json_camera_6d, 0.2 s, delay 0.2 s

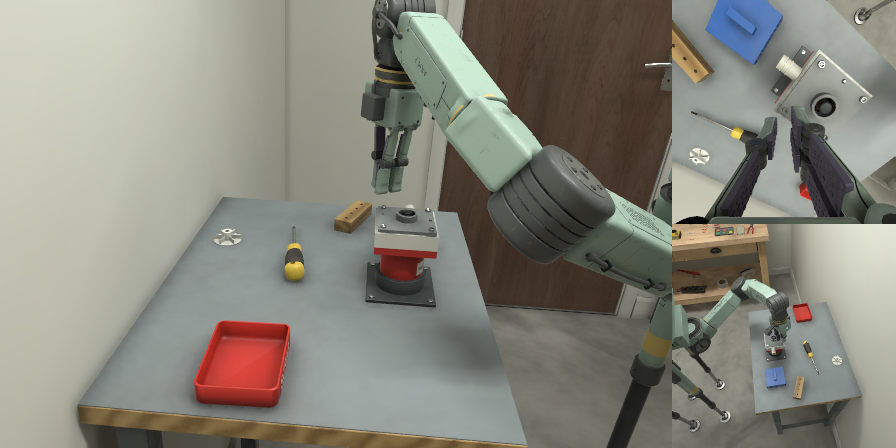R 76 -71 859, -8 91 41, 52 39 -76, 15. Base. Camera 473, 4 -90 -43
{"arm": {"position": [0.076, -0.071, 0.859], "rotation": [0.851, -0.152, 0.502, 0.519, 0.387, -0.762], "gripper": 0.015}, "base": [0.000, 0.000, 0.000]}

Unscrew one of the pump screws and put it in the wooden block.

{"arm": {"position": [0.112, -0.072, 0.859], "rotation": [0.959, 0.169, -0.226, -0.276, 0.391, -0.878], "gripper": 0.015}, "base": [0.000, 0.000, 0.000]}
